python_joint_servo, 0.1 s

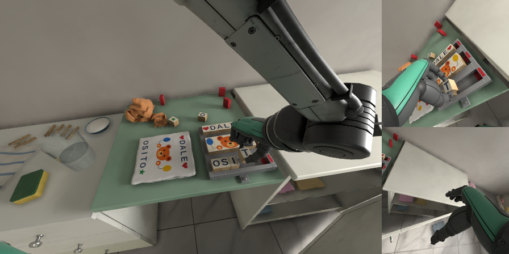R joints 75 128 -22 119 124 -78 10, 353 -408 312, 0 0 -100, 100 0 0, 96, tips 15 -12 123, 21 106 124, 4 106 125, -13 107 122, -28 104 102. L joints 158 -7 -124 108 105 -70 115, 449 -41 69, -6 16 -99, -93 -37 0, 14, tips 15 -26 124, 15 -65 125, 6 -44 63, -10 -42 56, -22 -42 51. Torso joints 129. Base. Head 15 28. Camera 212 23 376, 68 22 -70, 24 -97 -7
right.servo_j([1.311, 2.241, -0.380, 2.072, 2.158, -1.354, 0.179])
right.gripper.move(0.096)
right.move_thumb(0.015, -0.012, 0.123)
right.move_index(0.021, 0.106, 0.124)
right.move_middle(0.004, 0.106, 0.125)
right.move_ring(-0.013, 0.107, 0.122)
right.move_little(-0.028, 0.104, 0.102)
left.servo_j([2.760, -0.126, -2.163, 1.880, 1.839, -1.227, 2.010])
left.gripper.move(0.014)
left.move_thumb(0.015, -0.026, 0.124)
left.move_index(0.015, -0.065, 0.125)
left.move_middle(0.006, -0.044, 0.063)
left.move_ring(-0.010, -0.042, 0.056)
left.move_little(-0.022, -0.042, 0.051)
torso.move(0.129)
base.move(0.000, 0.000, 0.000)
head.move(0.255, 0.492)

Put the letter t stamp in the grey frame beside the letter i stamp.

right.servo_j([1.308, 2.240, -0.381, 2.072, 2.157, -1.352, 0.180])
left.servo_j([2.718, -0.137, -2.167, 1.864, 1.820, -1.243, 2.011])
left.gripper.move(0.000)
left.move_thumb(0.017, -0.041, 0.120)
left.move_index(0.017, -0.051, 0.121)
left.move_ring(-0.011, -0.042, 0.056)
left.move_little(-0.021, -0.042, 0.051)
